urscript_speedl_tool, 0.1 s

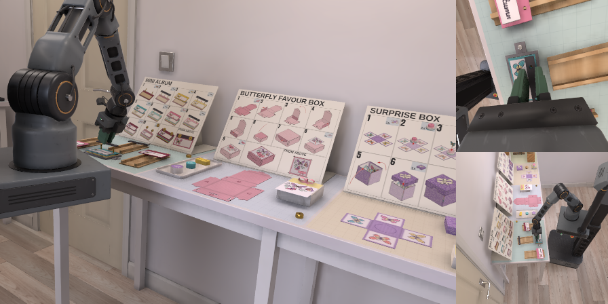R -419 299 1291, -38 90 23, 51 0 86, 15. Camera 356, 2 23 97, 100 -9 0

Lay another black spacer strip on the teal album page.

speedl(in_tool([-0.019, 0.005, 0.014, -0.04, 0.00, 0.08]), a=5)
rq_move(255)
